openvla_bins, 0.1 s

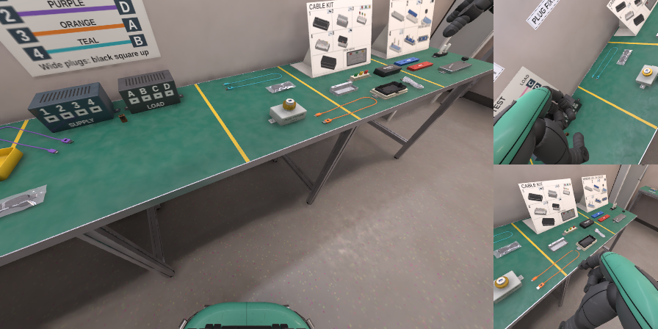R 335 -231 281, -34 39 86, 62 -59 51, 72, tips 15 -12 123, 15 106 124, 6 43 74, -10 40 66, -22 39 59. L -132 -291 142, 0 65 76, 0 76 -65, 11, tips 18 -28 107, 18 -65 107, 6 -43 74, -10 -40 66, -21 -39 60. Base. Head 0 35. Camera 389, 0 -65 -76

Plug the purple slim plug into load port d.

128 128 128 128 128 128 189 128 128 128 128 128 128 128 128 128 128 128 128 128 128 128 128 128 128 128 128 128 31 128 128 128 128 128 128 128 128 128 128 128 128 128 128 128 142 130 136 128 128
